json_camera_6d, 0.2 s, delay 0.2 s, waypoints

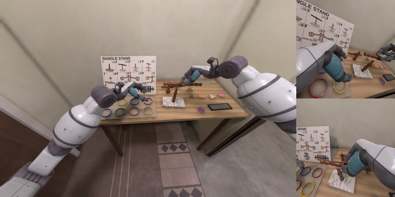R 228 -104 637, -58 55 59, 7 -69 72, 7, tips 22 39 152, 24 77 154, 9 56 78. L -21 -26 621, 82 34 46, 11 69 -71, 67, tips 22 -14 153, 30 -102 155, 6 -102 155. Base. Camera 554, 0 -72 -70
{"right": {"position": [0.228, -0.104, 0.637], "rotation": [-0.809, -0.462, -0.364, 0.073, -0.693, 0.718], "gripper": 0.007, "thumb": [0.022, 0.039, 0.152], "index": [0.024, 0.077, 0.154], "middle": [0.009, 0.056, 0.078]}, "left": {"position": [-0.021, -0.026, 0.621], "rotation": [0.566, -0.634, -0.527, 0.112, 0.693, -0.712], "gripper": 0.067, "thumb": [0.022, -0.014, 0.153], "index": [0.030, -0.102, 0.155], "middle": [0.006, -0.102, 0.155]}, "base": [0.000, 0.000, 0.000]}

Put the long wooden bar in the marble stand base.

{"right": {"position": [0.196, -0.091, 0.635], "rotation": [-0.810, -0.473, -0.345, 0.111, -0.702, 0.703], "gripper": 0.000, "thumb": [0.026, 0.063, 0.144], "index": [0.028, 0.054, 0.145], "middle": [0.009, 0.056, 0.078]}, "left": {"position": [-0.021, -0.026, 0.620], "rotation": [0.566, -0.634, -0.527, 0.112, 0.693, -0.712], "gripper": 0.067, "thumb": [0.021, -0.014, 0.152], "index": [0.030, -0.101, 0.155], "middle": [0.006, -0.102, 0.154]}, "base": [0.001, 0.000, 0.000]}
